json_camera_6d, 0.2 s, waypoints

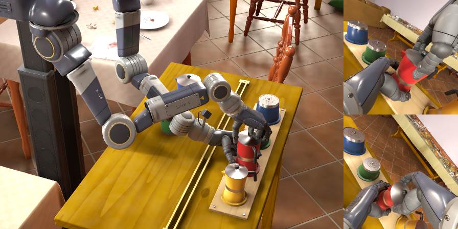R 239 77 1657, 0 82 58, 99 -6 8, 64, tips 16 6 124, 24 85 125, 7 86 126, -10 43 55, -22 42 51. L 238 144 1709, 53 80 -28, -80 36 -49, 76, tips 15 -1 124, 24 -92 125, 7 -92 125, -10 -41 63, -22 -40 57. Base. Camera 1159, 0 -81 -59
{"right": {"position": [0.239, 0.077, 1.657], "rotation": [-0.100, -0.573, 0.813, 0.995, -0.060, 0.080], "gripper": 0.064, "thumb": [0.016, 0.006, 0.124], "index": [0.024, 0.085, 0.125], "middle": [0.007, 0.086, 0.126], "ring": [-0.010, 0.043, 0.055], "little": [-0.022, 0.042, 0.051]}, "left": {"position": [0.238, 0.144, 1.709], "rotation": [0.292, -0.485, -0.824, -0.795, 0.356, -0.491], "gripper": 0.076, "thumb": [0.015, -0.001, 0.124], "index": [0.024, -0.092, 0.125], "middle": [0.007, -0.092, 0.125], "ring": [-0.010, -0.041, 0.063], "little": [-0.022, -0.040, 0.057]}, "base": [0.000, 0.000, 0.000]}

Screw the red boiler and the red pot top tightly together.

{"right": {"position": [0.238, 0.077, 1.657], "rotation": [-0.511, -0.504, 0.697, 0.860, -0.296, 0.417], "gripper": 0.049, "thumb": [0.017, 0.051, 0.113], "index": [0.022, 0.060, 0.121], "middle": [0.006, 0.063, 0.120], "ring": [-0.010, 0.044, 0.055], "little": [-0.022, 0.042, 0.051]}, "left": {"position": [0.237, 0.144, 1.709], "rotation": [0.292, -0.486, -0.824, -0.795, 0.356, -0.492], "gripper": 0.074, "thumb": [0.015, -0.004, 0.124], "index": [0.023, -0.090, 0.125], "middle": [0.007, -0.090, 0.125], "ring": [-0.010, -0.041, 0.065], "little": [-0.021, -0.040, 0.059]}, "base": [0.000, 0.000, 0.000]}
